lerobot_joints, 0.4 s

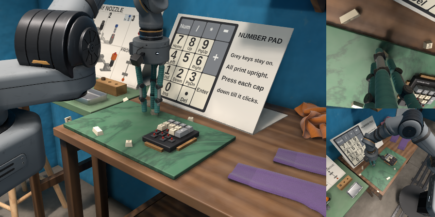R joints 35 -43 47 87 -14 53 -52, 610 -27 816, 0 0 -100, 71 -70 0, 27. Torso joints 702. Camera -237 -482 1197, 83 41 -37, 44 -90 1
{"j1.pos": 35.0, "j2.pos": -43.3, "j3.pos": 47.0, "j4.pos": 87.2, "j5.pos": -13.9, "j6.pos": 53.3, "j7.pos": -51.5, "grip.pos": 21, "t1.pos": 701.9}

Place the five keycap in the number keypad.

{"j1.pos": 35.0, "j2.pos": -43.3, "j3.pos": 47.6, "j4.pos": 87.2, "j5.pos": -13.7, "j6.pos": 52.7, "j7.pos": -50.8, "grip.pos": 11, "t1.pos": 701.9}
